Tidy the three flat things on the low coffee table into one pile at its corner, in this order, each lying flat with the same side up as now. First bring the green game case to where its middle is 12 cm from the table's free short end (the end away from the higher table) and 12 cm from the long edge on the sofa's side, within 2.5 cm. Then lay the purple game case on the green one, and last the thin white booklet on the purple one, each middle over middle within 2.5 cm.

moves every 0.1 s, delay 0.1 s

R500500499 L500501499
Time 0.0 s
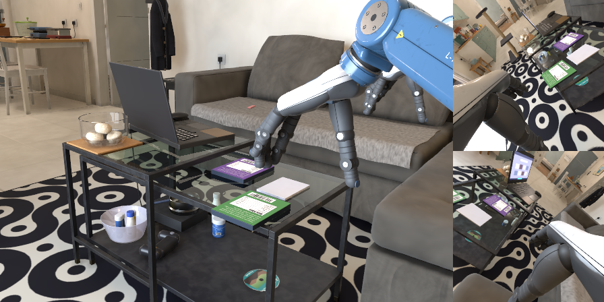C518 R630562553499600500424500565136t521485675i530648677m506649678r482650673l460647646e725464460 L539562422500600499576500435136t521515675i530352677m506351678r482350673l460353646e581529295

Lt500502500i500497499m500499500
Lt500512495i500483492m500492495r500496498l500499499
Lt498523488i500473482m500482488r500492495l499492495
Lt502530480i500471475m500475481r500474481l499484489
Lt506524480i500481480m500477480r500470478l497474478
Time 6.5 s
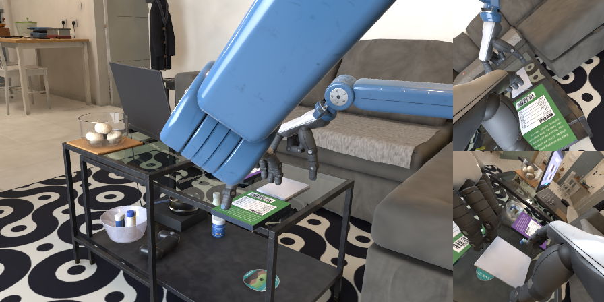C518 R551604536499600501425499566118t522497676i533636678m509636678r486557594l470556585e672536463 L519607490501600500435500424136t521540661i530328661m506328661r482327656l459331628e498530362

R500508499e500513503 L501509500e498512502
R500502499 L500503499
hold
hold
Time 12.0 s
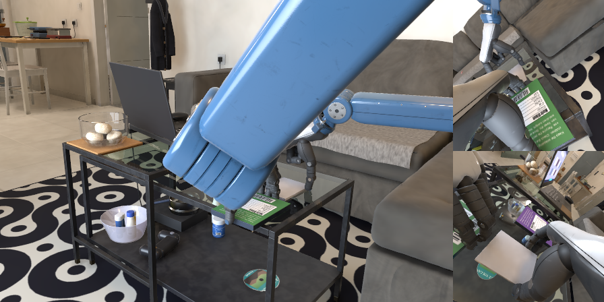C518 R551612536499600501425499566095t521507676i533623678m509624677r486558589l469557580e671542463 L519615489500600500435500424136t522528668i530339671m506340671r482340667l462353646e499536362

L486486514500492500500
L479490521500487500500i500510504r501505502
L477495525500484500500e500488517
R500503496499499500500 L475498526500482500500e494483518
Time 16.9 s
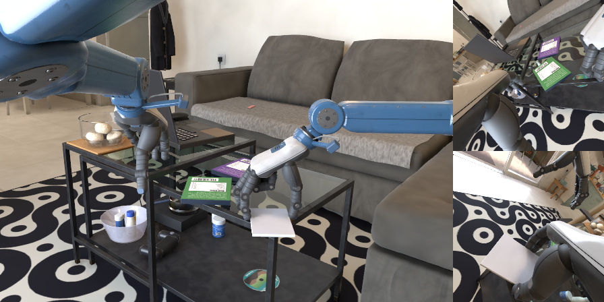C518 R528612480499600500400499501094t521507677i533623678m509623677r486558589l469557580e667541466 L455586471499600501496501400136t522540661i530328661m506328662r482327656l460332629e451501333

L472491458
L477492466
L483495474
L492498486
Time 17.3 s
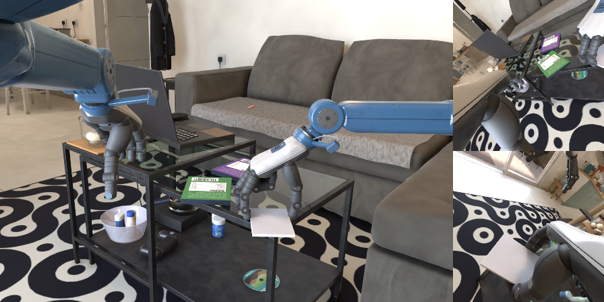C518 R528612480499600500400499501094t521508677i533623678m509623677r486558589l469557580e667541466 L444582454499600501496501400136t522540661i530328661m506328662r482327656l460332630e447497317

hold
hold
hold
hold
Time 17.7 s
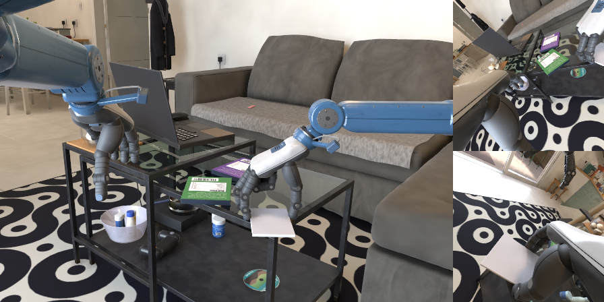C518 R528612480499600500400499501094t521507677i533623678m509623677r486558589l469557580e667541466 L442581451500600501495501400136t522540661i530328661m506328662r482327656l460332630e446496314

hold
L500501498
hold
hold
hold
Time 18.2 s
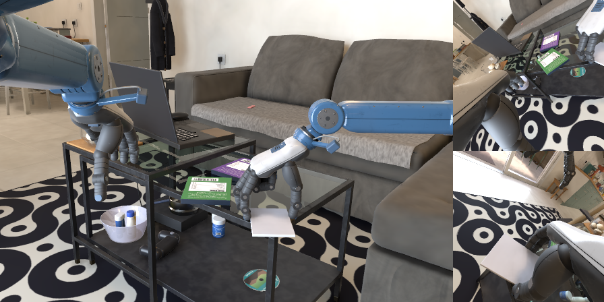C518 R528612480499600500400499501094t521507677i533623678m509623677r486558589l469557580e667541466 L442581451500600500495500400136t522540661i530328661m506328662r482327656l460332630e446496314

R500501498t500503500
R500500498t500501500i500499500
R500499499t500499500i500501500m500501500
hold
Rt500499500i500501500m500501500
R501498499t500498500i500502500m500502500
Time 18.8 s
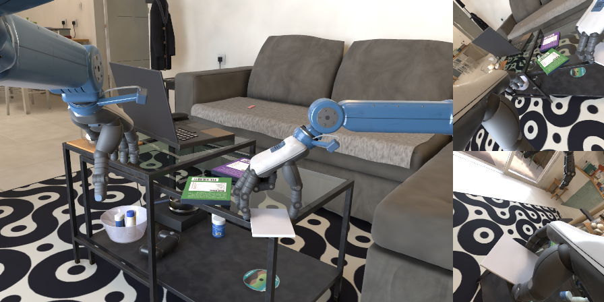C518 R528611480499600500400499501096t521507677i533624678m509624677r486558589l469557580e667541466 L442581451500600500495500400136t522540661i530328661m506328662r482327656l460332630e446496314

R500491500t500497500i500505500m500504500r500500501l500500501
R499482501500501500500t500494500i500508500m500507500r500500503l500500502
R495478505500507500500t500491500i500509500m500509500
R491480509500513500500t500490500i500510500m500510500r500500503l501500502
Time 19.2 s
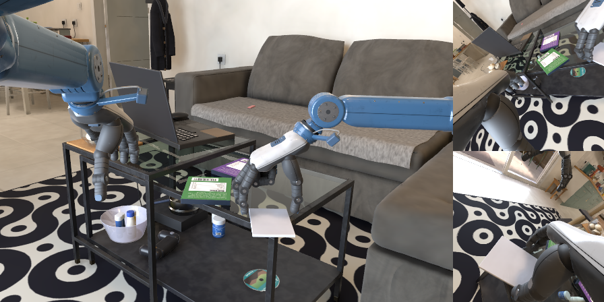C518 R528607480499600500400499502107t521502677i534631678m509630677r486558591l469557582e667541467 L442581451500600500495500400136t522540661i530328661m506328662r482327656l460332630e446496314

R486487513500517500500t500490500i500507501m500511501
R483494515500519499500t500490499i500510500m500511500l501499501
R482498517500520499500t500492498i500505500m500510500l501499501
R482500517501520500500i500504500
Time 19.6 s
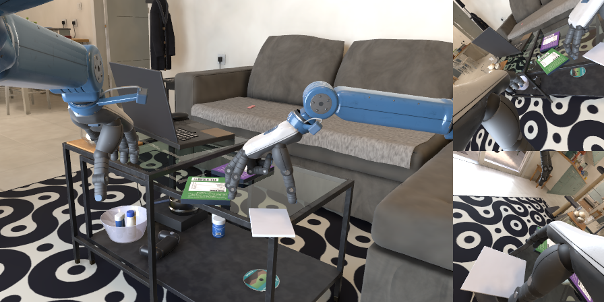C518 R522602486500600499403500525135t521488676i534644678m509644678r486558593l470556584e663545463 L442581451500600500495500400136t522540661i530328661m506328662r482327656l460332630e446496314

R482500517502520500500i500504499
R482501516502521500500
R481500517501521500500
R482501517501520499500
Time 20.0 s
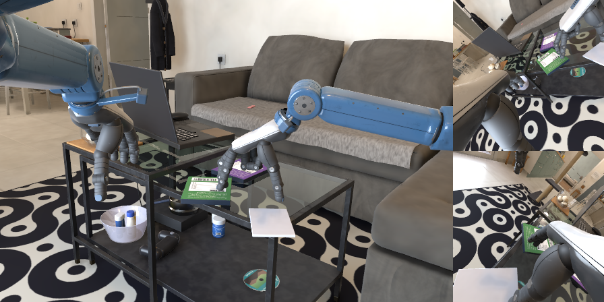C518 R515602493499600499414500552136t521485675i534649677m509649678r486558593l470556584e652552455 L442581451500600500495500400136t522540661i530328661m506328662r482327656l460332630e446496314

R481500517502520499500
R482501517502520499500
R481501517502520500500
R482501517502520500500
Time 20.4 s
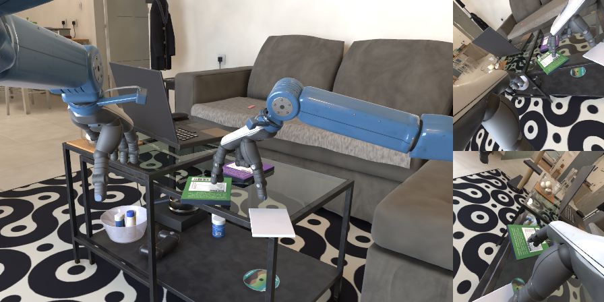C518 R508602500500600498432501573136t521484675i534649677m509649678r486558593l470555584e638556448 L442581451500600500495500400136t522540661i530328661m506328662r482327656l460332630e446496314

R482500517502520499500
R482500517501520499500e460497498
R482500517501520499500e464491513
R482501517502521499500e468486522
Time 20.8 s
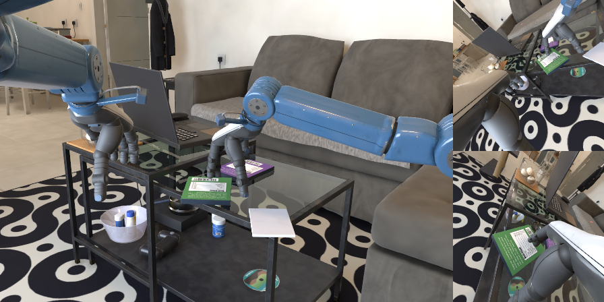C518 R501602507500600498455501589136t521484675i534649677m509649678r486558593l470555584e623557444 L442581451500600500495500400136t522540661i530328661m506328662r482327656l460332630e446496314

R482500517502520500500e466485521
R482500518501520500500e465483521
R482500517500520500500e464480524
R483501517501519499500e464477526
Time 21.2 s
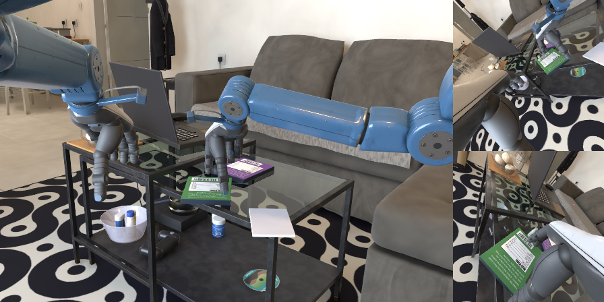C518 R494602515500600499482501598136t521484675i534649677m509649678r486558593l470555584e611552452 L442581451500600500495500400136t522540661i530328661m506328662r482327656l460332630e446496314

R485504516501517499500e467478521
R488507513500513500500e470483510
R493506507500507500500e481491503
hold
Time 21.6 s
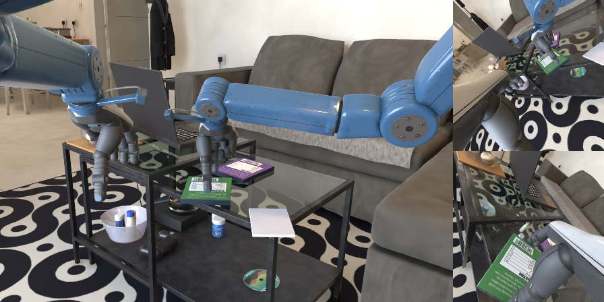C518 R488604520500600499504501600136t521484675i534649677m509649678r486558593l470555584e598544459 L442581451500600500495500400136t522540661i530328661m506328662r482327656l460332630e446496314

R501500500501500500500
hold
hold
hold
hold
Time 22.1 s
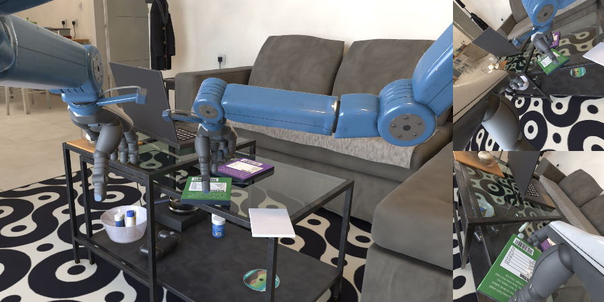C518 R488604521500600500504500600136t521484675i534649677m509649678r486558593l470555584e597544459 L442581451500600500495500400136t522540661i530328661m506328662r482327656l460332630e446496314

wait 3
Rt500499500i500501499
Rt501492497i499510495m500505497r500500504l500500501
Rt499481492i498524486m499511493r498509532l501497513
Rt501473484i497527480m498528480r493552562l496520551
Rt503473479i497524477m497529477r491605549l489577559
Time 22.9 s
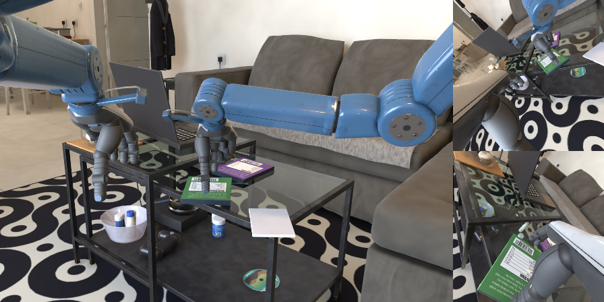C518 R488604521500600500504500600136t521475671i533661671m508654674r486558605l470554589e597544459 L442581451500600500495500400136t522540661i530328661m506328662r482327656l460332630e446496314

Rt497484485m498518484r496614510l481619515
Rt499494492m499509490r503571485l488592481
Rt499498496i500502497m500504495l497543470
Rr503506496l503513486
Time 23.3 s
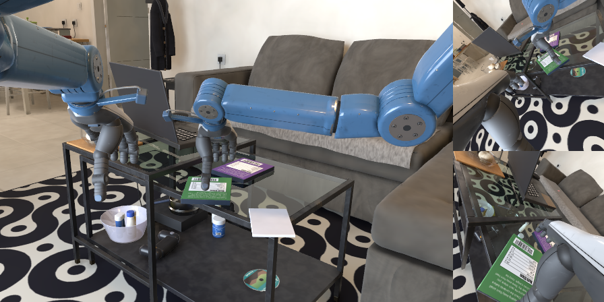C518 R488604521500600500504500600136t520448651i530684648m506682651r480680647l453667630e597544459 L442581451500600500495500400136t522540661i530328661m506328662r482327656l460332630e446496314

R499503500t500502500i500496504m500496504r501497503l505497503
R496510501t500507504i500493508m500492508r500493508l505491511
R494516500t500509508i500490511m500490511r500490510l503490511
R496519500t501509510i500489510m500490510r500490510l501492508
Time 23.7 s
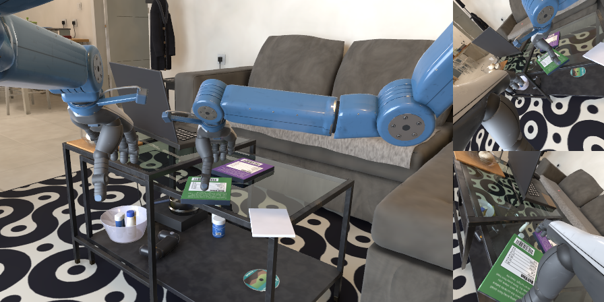C518 R487606521500600500504500600136t521451651i530681652m506680653r482681648l459670627e596544459 L442581451500600500495500400136t522540661i530328661m506328662r482327656l460332630e446496314

R499517499t500511510i500489510m500489510r500489509l501491508
R502514500t500511507i500489509m500489509r500489509l501490508
R502510499t500509505i500489508m500489508r500489508l500490507
R501506500i500489507m500490507r500490508l500491506
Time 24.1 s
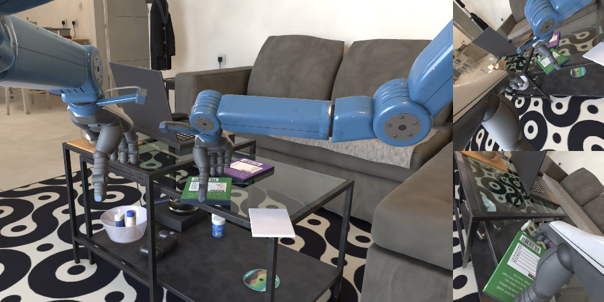C518 R486612521501600499504501600136t521465664i530667665m506666667r482667661l460659637e594544458 L442581451500600500495500400136t522540661i530328661m506328662r482327656l460332630e446496314

Rt500503502i500490507m500490507r500490507l500496503
R501504499t500495498i500500499m500500499r500497502l500502499
Rt500497498i500500498m500500497
Rt500504502i500499499m500500498r500501499
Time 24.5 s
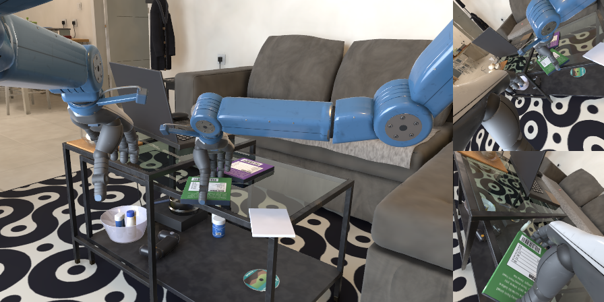C518 R486613521500600501504499600136t521467665i529658672m505659673r482657669l460652642e594544457 L442581451500600500495500400136t522540661i530328661m506328662r482327656l460332630e446496314

Rt500509504i500492504m500493503r500498501l500499501 L501500500
Rt500509503r500498501l500496503
Rt500508502i500489505m501490505r500496501l500494504
Rt499508502i500487505r500495501l500495503
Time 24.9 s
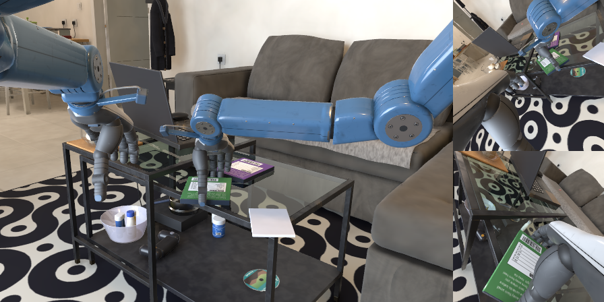C518 R486614521500600501504499600136t522470667i530659671m505660671r482659668l460652642e594544457 L442581451500600500495500400136t522540661i530328661m506328662r482327656l460332630e446496314

R501503499t497507501
Rr500496501
R501503499
Rt496506501i500488504
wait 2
R502495499t496505501i500487505r501495502
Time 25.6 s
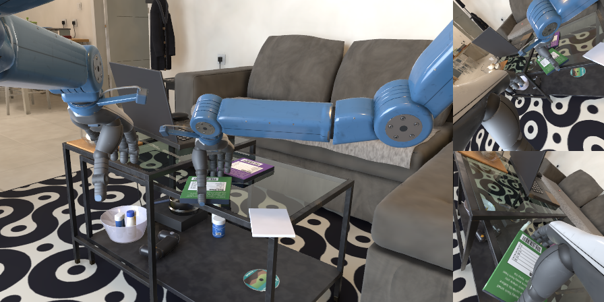C518 R486613521500600502504498600136t523472667i530660671m505660673r482659668l460647645e594544457 L442581451500600500495500400136t522540661i530328661m506328662r482327656l460332630e446496314

R503487499
R511477504498502500500
R521473508499505500500t496506501i500486505m500493501r500493502
R537480515499510500500e521501510
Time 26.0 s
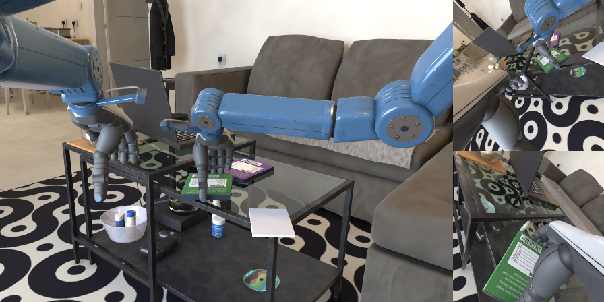C518 R487609521500600500505500600136t523471667i530660671m506659674r483659668l460647645e596544458 L442581451500600500495500400136t522540661i530328661m506328662r482327656l460332630e446496314

R548491518499514500500e524503508
R556499522499516499500t495506501i500488504e526504507
R555501521499517499500e524505504
R555501522500517499500e523504504
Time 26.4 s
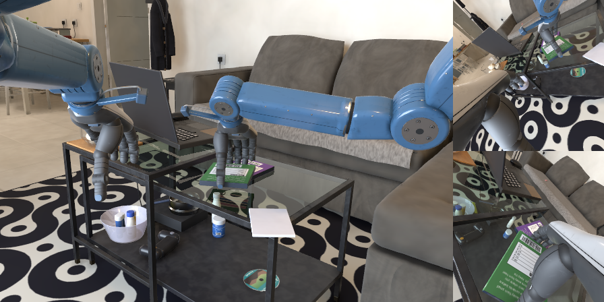C518 R504603528499600500522500598136t522471667i530660671m506659673r482658668l460647645e607546460 L442581451500600500495500400136t522540661i530328661m506328662r482327656l460332630e446496314

R556501521500517499500i500487505r501493502e522503504
R556500521500517499500e522502504
R556500521500517499500e520501504
R555500522500517499500e519500504
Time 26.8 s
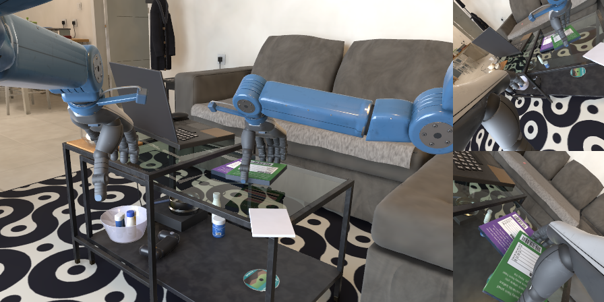C518 R526604536499600500544501590136t522471667i530660671m506659673r483658668l460647645e618549461 L442581451500600500495500400136t522540661i530328661m506328662r482327656l460332630e446496314

R556501521500517498500e519500505
R555501521500513498500e523499506
R553504519500508499500e527499505
R542512516500504499500e523499503
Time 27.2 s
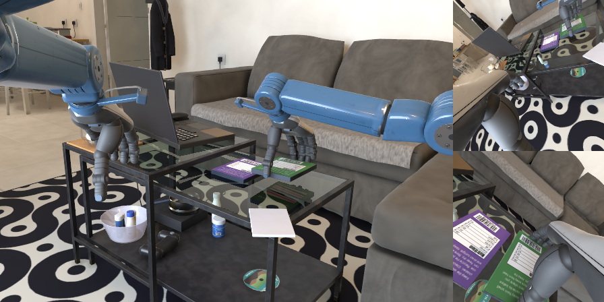C518 R548604544499600500562501578136t522471667i530660671m506659673r483658668l460647645e628549462 L442581451500600500495500400136t522540661i530328661m506328662r482327656l460332630e446496314

R529522511e514500500
R514524505e504501499
R506518501e499500499
R500509499
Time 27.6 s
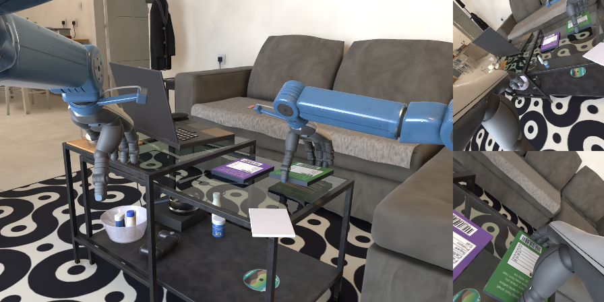C518 R561611549499600499565501576136t522471667i530660671m506659673r483659668l460647645e636550462 L442581451500600500495500400136t522540661i530328661m506328662r482327656l460332630e446496314

hold
hold
hold
hold
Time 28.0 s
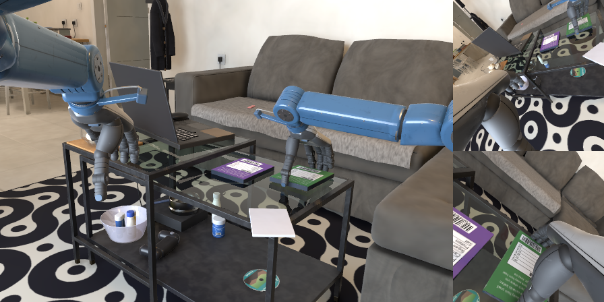C518 R561613549500600500565500576136t522471667i530660671m506659673r483658668l460647645e636550461 L442581451500600500495500400136t522540661i530328661m506328662r482327656l460332630e446496314

R500501499t495505501m501494501r500492503
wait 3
Rt504502502i500493503m500497501r500496501
Rt501500500i500501500m499500500r500500499
R500500499t499500500m500501500r500501499l500501500
Ri500501499m500502499r500502499l500501499
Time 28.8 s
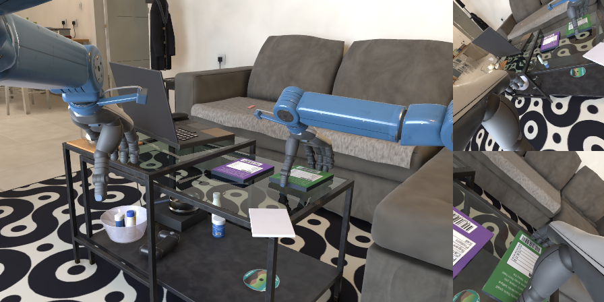C518 R561613549500600500565500576136t525469667i530660672m506659673r482658668l460647645e636550461 L442581451500600500495500400136t522540661i530328661m506328662r482327656l460332630e446496314

Rt501499499i500500499r500501500l500501499
Rt498499499i500501499m500501499r500501499l499505497
Rt499495496i500505496m500505496r500505496l499509495
Rt494493496i500510492m500509492r500507494l500514490
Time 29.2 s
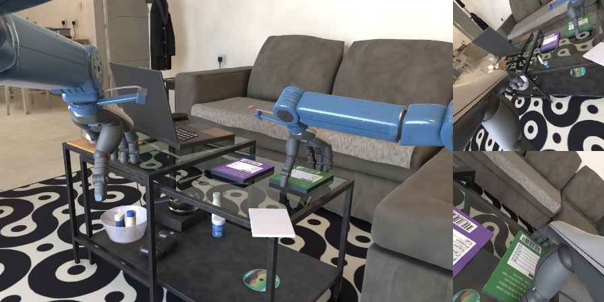C518 R561613549500600500565500576136t523468666i530662670m506661672r482660667l460647646e636550461 L442581451500600500495500400136t522540661i530328661m506328662r482327656l460332630e446496314

Rt499491494i500508492m500509491r500507494l500517486
Rt501494497i500506494m500507494r500508493
Rt502499499i500502497m500503497r500506495
Ri500501499l499505495
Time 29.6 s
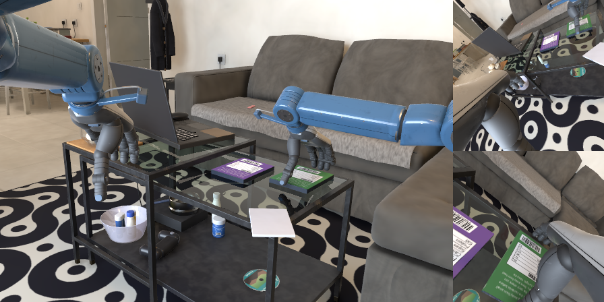C518 R561613549500600499565500576136t520458660i530671661m506671663r482669659l460664633e636550461 L442581451500600500495500400136t522540661i530328661m506328662r482327656l460332630e446496314

hold
Rt500501501l499503497
R500494499
R499484500
R492475503
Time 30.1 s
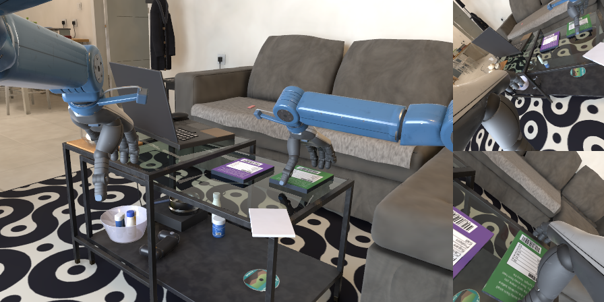C518 R561613549500600499565501576136t521460662i530672660m506672662r482673657l460667630e636550461 L442581451500600500495500400136t522540661i530328661m506328662r482327656l460332630e446496314

R480471507
R466477511
R457488514
R451497516e447483516
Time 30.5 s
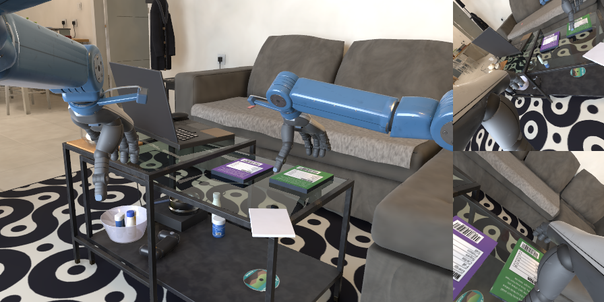C518 R554602552499600500565501576136t521460662i530672660m506672662r482673656l460667630e629548465 L442581451500600500495500400136t522540661i530328661m506328662r482327656l460332630e446496314

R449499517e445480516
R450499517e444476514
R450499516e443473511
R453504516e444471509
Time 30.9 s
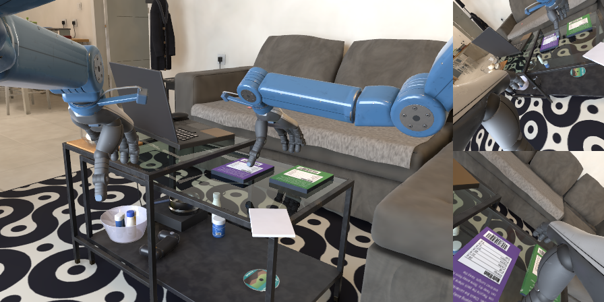C518 R534602559501600498565501576136t521460662i530672660m506672662r482673656l460667630e608540471 L442581451500600500495500400136t522540661i530328661m506328662r482327656l460332630e446496314

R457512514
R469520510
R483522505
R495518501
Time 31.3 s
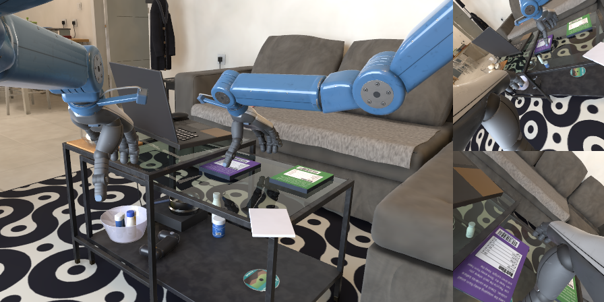C518 R517606565501600498565501576136t521460662i530672660m506672662r482673656l460667630e587529474 L442581451500600500495500400136t522540661i530328661m506328662r482327656l460332630e446496314

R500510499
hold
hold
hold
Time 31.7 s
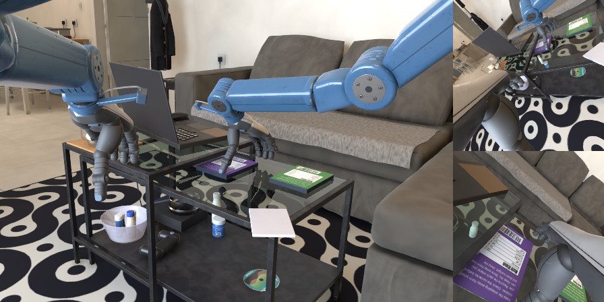C518 R515610566500600499565501576136t521460662i530672660m506672662r482673656l460667630e584528473 L442581451500600500495500400136t522540661i530328661m506328662r482327656l460332630e446496314

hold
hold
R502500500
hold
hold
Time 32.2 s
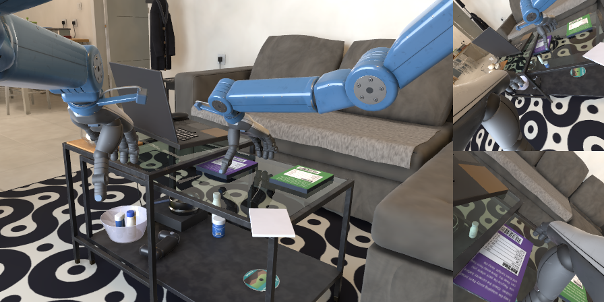C518 R516611566500600500565500576136t521460662i530672660m506672662r482673656l460667630e585528473 L442581451500600500495500400136t522540661i530328661m506328662r482327656l460332630e446496314

hold
R492500504502500503500
R483499509504500505500
R479498511505500506500
R481498510505500505500
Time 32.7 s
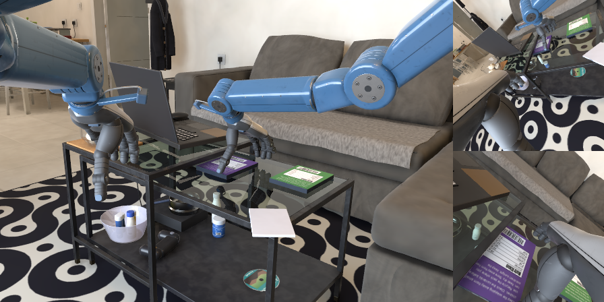C518 R512611568497600502565501576136t521460662i530672660m506672662r482673656l460667630e583526473 L442581451500600500495500400136t522540661i530328661m506328662r482327656l460332630e446496314

R489499505
R495499502502500502500
hold
hold
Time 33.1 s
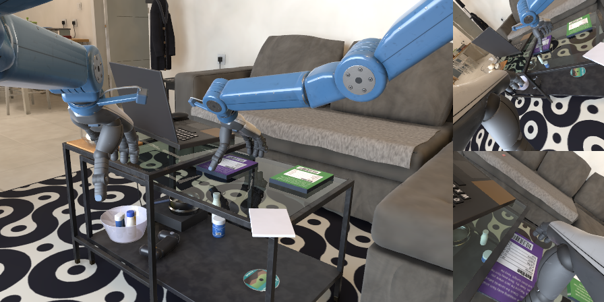C518 R507610571492600506565501576136t521460662i530672660m506672662r482673656l460667630e579523474 L442581451500600500495500400136t522540661i530328661m506328662r482327656l460332630e446496314

hold
R501505499t500504501i500496503m500497503r500497503l500495505
R501509499t501508503i500493506m500493506r500493506l500491508
R501510499t500509505i500490508m500490508r500490508l500490508
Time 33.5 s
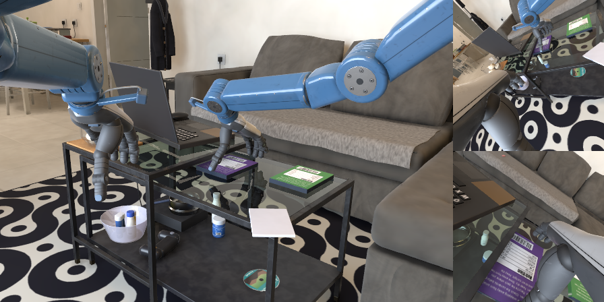C518 R507611571492599506565501576136t521462662i530671661m506672662r482672657l460665632e579523474 L442581451500600500495500400136t522540661i530328661m506328662r482327656l460332630e446496314

R501507500t500510506i500489508m500489508r500489508l500491507
Rt500509506i500489507m500489507r500489507
Rt500498500i500497502m501495503r500495503l500501499
Rt500498497i500499499m501499498r500499500
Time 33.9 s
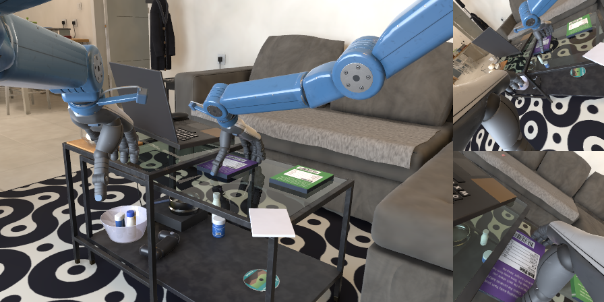C518 R507613571492599507565500576136t521470668i530660670m505662671r482660667l460652643e577522474 L442581451500600500495500400136t522540661i530328661m506328662r482327656l460332630e446496314

R500502498t500505500i500498500m501499498r500498500
R500501498t500510502i500497500m500498499r500499500
Ri500496501r500499500
Rt499509503i500491504m500494503l499501499
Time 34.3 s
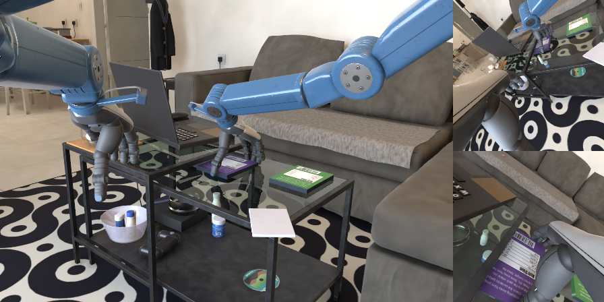C518 R507613571493599507565499576136t522471667i530661669m506662670r482660667l461650644e577522474 L442581451500600500495500400136t522540661i530328661m506328662r482327656l460332630e446496314

Rt498507502i500489505
Rt497507502m500493503
hold
hold
R506500494
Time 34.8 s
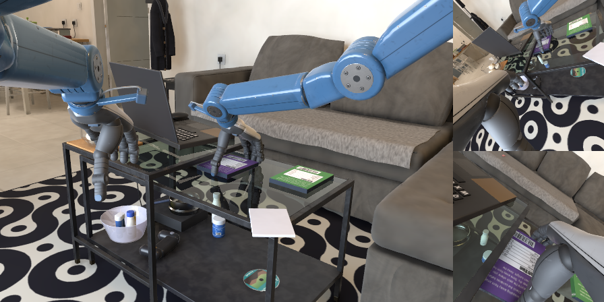C518 R507613571492599507565499576136t522473668i530661670m506662671r482661666l461647646e577522474 L442581451500600500495500400136t522540661i530328661m506328662r482327656l460332630e446496314

R512499489
R521496484
R527490481
R532481479
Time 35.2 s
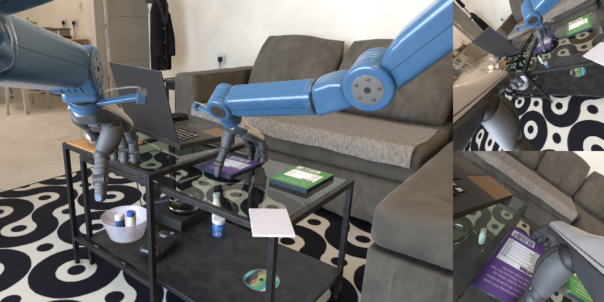C518 R511612568492599507565500576136t522473668i530661670m506661671r482661666l461647646e585530471 L442581451500600500495500400136t522540661i530328661m506328662r482327656l460332630e446496314

R535473480e547524496
R541475482e548520498
R548484483e550518496
R553495483e550517493
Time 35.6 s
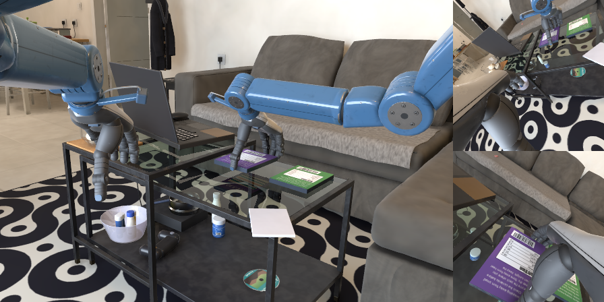C518 R524603559491599508565500576136t522473668i530661670m506661671r482661666l461646646e606541468 L442581451500600500495500400136t522540661i530328661m506328662r482327656l460332630e446496314

R554499483e550515491
R555501483e550512490
R554500483e549509490
R553501484499501499500e547507490
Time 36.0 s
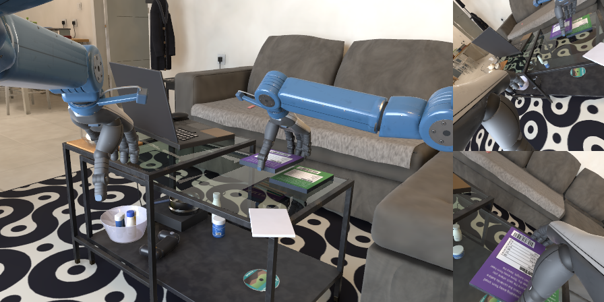C518 R545602552491599507565500576136t522473668i530661670m506661671r482661666l461646646e627548463 L442581451500600500495500400136t522540661i530328661m506328662r482327656l460332630e446496314

R548503485e543505490
R537510489
R524517493t497508502i500491504m499495502r501497501
R512520495
